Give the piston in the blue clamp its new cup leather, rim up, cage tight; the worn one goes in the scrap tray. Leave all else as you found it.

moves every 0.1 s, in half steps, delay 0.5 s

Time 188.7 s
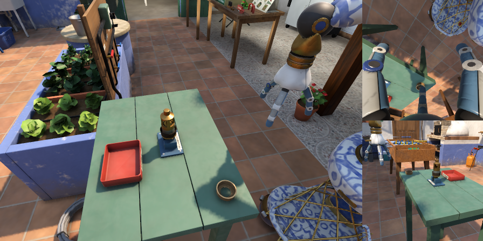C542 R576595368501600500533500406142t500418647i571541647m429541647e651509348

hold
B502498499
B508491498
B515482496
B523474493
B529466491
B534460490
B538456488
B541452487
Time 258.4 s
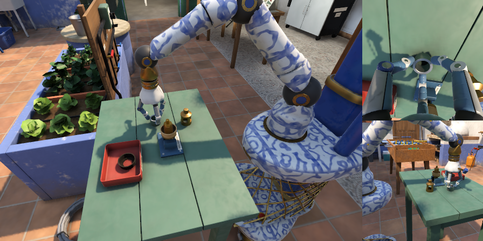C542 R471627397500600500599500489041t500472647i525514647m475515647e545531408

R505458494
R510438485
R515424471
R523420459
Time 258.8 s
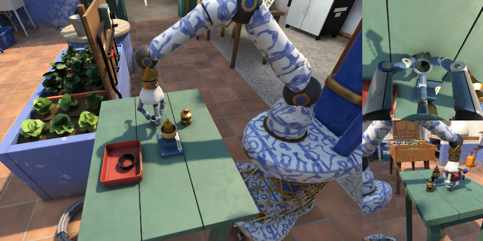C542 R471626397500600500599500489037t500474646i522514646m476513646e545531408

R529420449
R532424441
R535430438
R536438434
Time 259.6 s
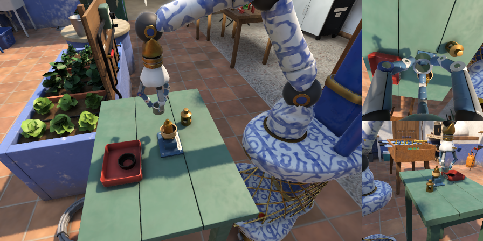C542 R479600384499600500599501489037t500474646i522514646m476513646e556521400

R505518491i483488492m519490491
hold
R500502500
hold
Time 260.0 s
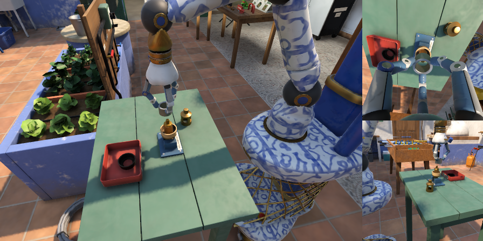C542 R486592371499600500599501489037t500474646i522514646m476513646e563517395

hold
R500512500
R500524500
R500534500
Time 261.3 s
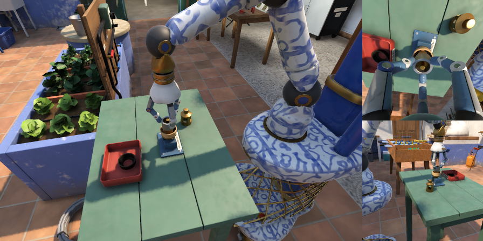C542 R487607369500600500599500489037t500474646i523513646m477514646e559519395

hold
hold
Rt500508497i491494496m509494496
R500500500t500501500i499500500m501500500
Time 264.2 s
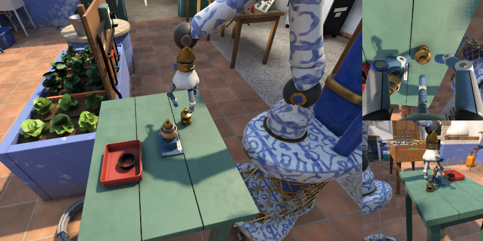C542 R503611397500600500599500486057t500463647i532518646m469518646e575512398

R500548500
R500536500
R501526498
R500514500
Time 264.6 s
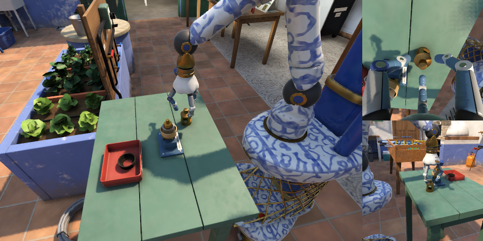C542 R503620397500600500599500486057t500463647i532518646m469518646e570514401

R500504500
hold
hold
Rt500503500i498499500m502499500
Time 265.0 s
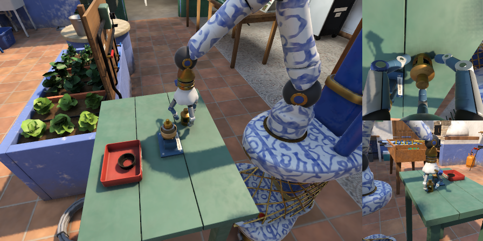C542 R503629397500600500599500486057t500463647i532518646m469518646e566516403

Rt500509500i493496500m507496500
Rt500511500i490494500m510495500
Rt500507498i491495498m508495498
Rt500501500i499500500m501500500
Rt500507498i494496498m506496498
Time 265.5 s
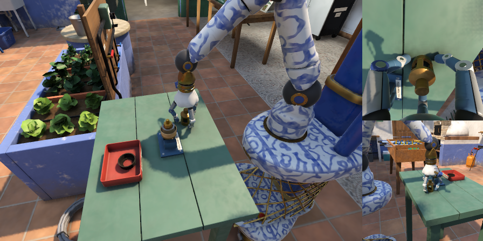C542 R503631397500600500599500486057t500463647i532518646m469518646e565517403

Rt500518494i481489492m519489492
Rt500527488i469482482m531482482
R500496500t500528486i468481479m533481479
R500484500t500525488i470483482m530482482
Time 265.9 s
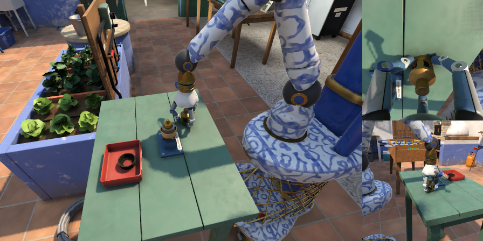C542 R503631397500600500599500486041t500472647i525514646m475515646e565517403

R500468497500498500500t500523489i473484484m527483484
R494448488500494500500t500521490i474485486m525484486
R486430479500490500500t500520491i476486487m524485487
R479420465498488499500m523485487
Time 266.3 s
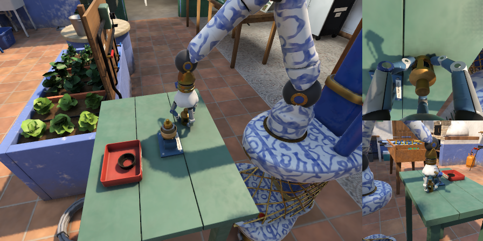C542 R503631397500600500599500486037t500474646i523513646m477514646e566517403

R475418454498486499500t500519492i477487488m523485488
R470422445500484500500m522486488
R467428440500482500500
R464436437498484499500
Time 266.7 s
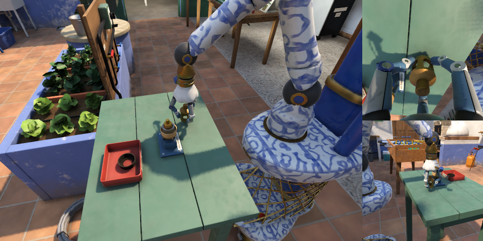C542 R501620395500600500599500490037t500474646i523513646m477514646e570514400

R465446435498486499500
R467466440500488500500
R472488449500490500500t500518492i478487489m522486489
R482506468499494502500
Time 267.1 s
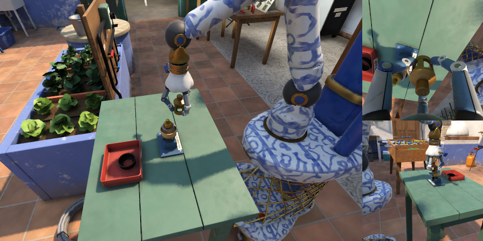C542 R495604384500600500600500502037t500474646i523514646m477514646e571514397

R491518485499496502500
R498514496
hold
hold
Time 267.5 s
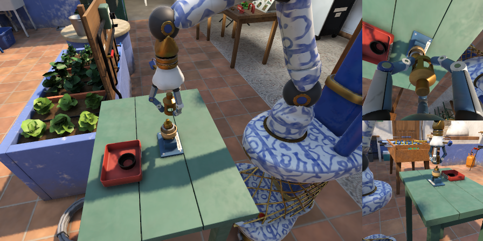C542 R488596371500600500599500511037t500474646i523514646m477514646e563516395

hold
R500510500500492500500
R500522500500486500500
R500528500500484500500
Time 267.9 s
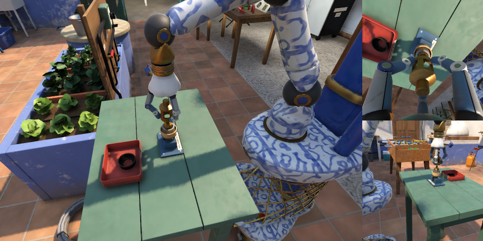C542 R487599369500600500599500513037t500474646i523514646m477514646e562517395

R500526500500486500500
R500520500500490500500
R500514500500502500500
R500506500500530500500
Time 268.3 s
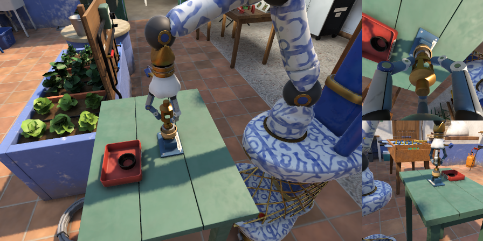C542 R487601369500600500599500516037t500474646i523514646m477514646e561517395

R502502501500558500500
R502500501500582500500
R502500501498598499500
R500500500498604499500
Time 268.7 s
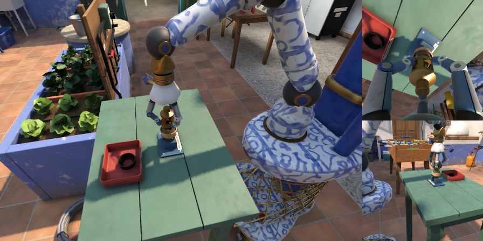C542 R487606369500600500597500523037t500474646i523513646m477514646e559519396

R500500500501606498500
R500500500501604498500
R500500500498606499500
R502500501498606499500
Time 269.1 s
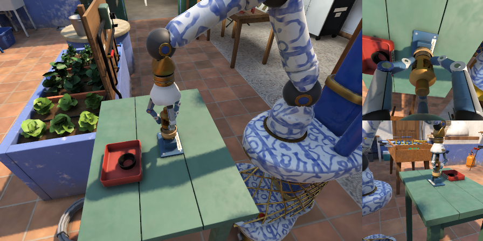C542 R487607369500600500595500467037t500473646i523513646m477514646e560518393

R502500501498606499500m522485488
R500500500500604500500
R500500500501604498500
R500500500498604499500
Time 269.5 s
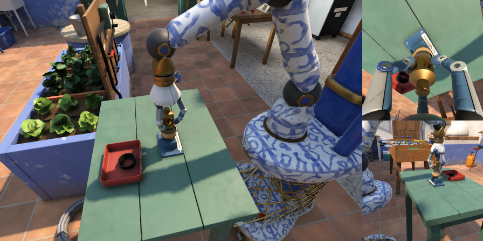C542 R487607369500600500552500415037t500474646i523513646m477514646e561517390

R500500500498604499500
R500500500498604499500
R500500500500606500500
R500500500500606500500t500519492i477488488
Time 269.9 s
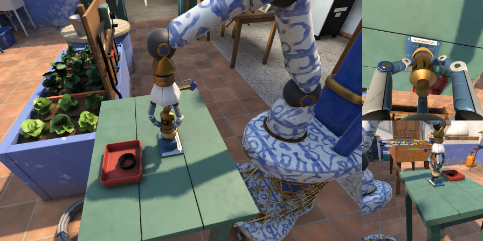C542 R487607369500600500466500406037t500474646i523514646m477514646e561517386

R500498500500604500500
R500498500498604499500
R500500500498604499500
R500498500500604500500
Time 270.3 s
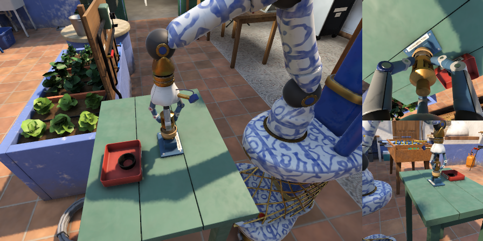C542 R487607369500600500414500449037t500474646i523513646m477514646e562517384

R502498501500604500500
R500498503500606500500
R500498503500606500500
R502498501500606500500
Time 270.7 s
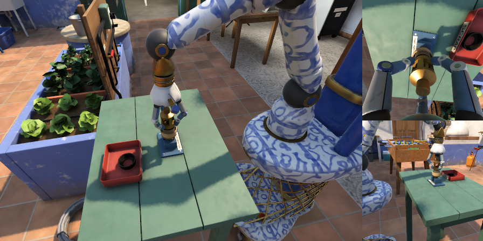C542 R487607369500600500406501534037t500474646i523514646m477514646e562517381

R502498501500604500500
R502498501500604500500
R502498501500604500500
R502498501500604500500e499500494
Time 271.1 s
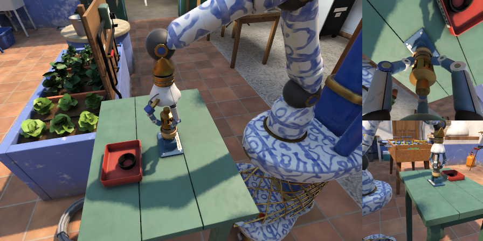C542 R487607369500600500458500591037t500474646i523513646m477514646e563517378

R502498501500604500500
R502498501500604500500
R502498501500600500500
R502498501500578500500
